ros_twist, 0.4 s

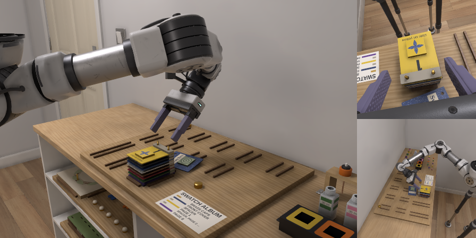R 623 -7 132, -72 0 -69, 0 100 0, 83. Base. Camera 127 -674 448, 60 73 -32, 77 -64 -2

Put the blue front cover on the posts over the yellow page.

twist: {linear: {x: 0.063, y: -0.029, z: -0.062}, angular: {x: 0.04, y: -0.90, z: 0.19}}
gripper: {position: 0.050}
cmd_vel: {linear: {x: 0.000, y: 0.000}, angular: {z: 0.000}}
